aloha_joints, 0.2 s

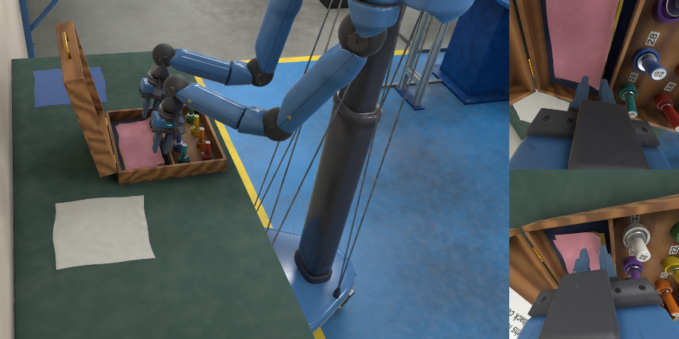R joints 11 3 103 2 -94 81, 491 -287 68, 21 0 -98, -98 3 -21, 22. L joints -40 21 79 -8 -91 -53, 497 -96 69, 21 0 -98, -98 3 -21, 22. Torso joints 780. Base. Camera 801 1256 1162, -33 -70 -64, -93 34 11
[-0.698, 0.363, 1.385, -0.132, -1.582, -0.917, 0.24, 0.194, 0.049, 1.804, 0.040, -1.642, 1.414, 0.24, 0.780, 0.000, 0.000, 0.000]

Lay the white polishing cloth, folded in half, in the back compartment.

[-0.703, 0.356, 1.455, -0.133, -1.644, -0.920, 0.32, 0.197, 0.047, 1.866, 0.041, -1.702, 1.414, 0.32, 0.780, 0.000, 0.000, 0.000]
